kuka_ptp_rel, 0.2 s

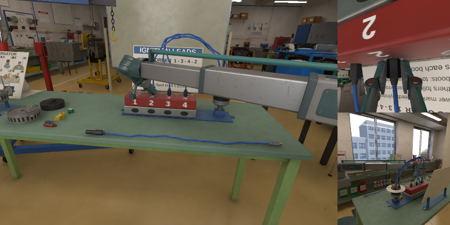R joints 31 90 239 232 -50 -85 86, 772 -640 122, -33 -70 -64, 90 -43 0, 22. Torso joints 581. Base. Camera 612 287 389, 7 -92 -38, -100 -9 3

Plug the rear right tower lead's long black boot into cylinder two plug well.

GRIP(0.0)
